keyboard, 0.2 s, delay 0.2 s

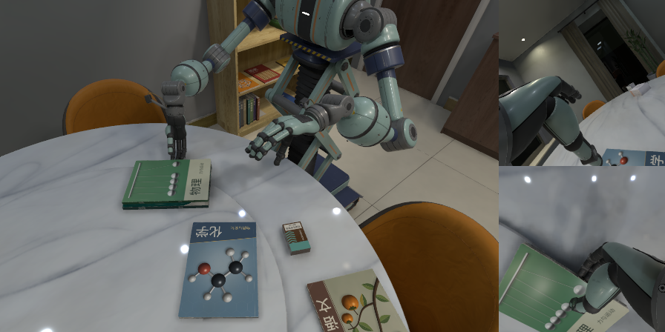R -262 670 746, 3 42 -91, -1 91 42, 42, tips 15 19 124, 21 75 125, 4 76 126, -12 75 121. L 39 454 501, -56 71 -42, 56 70 44, 96, tips 15 13 123, 21 -106 124, 4 -106 125, -13 -107 122. Camera 716, 0 70 72, 100 0 0

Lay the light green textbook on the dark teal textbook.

R> a1 r11 w14 x1 middle 1 0 0
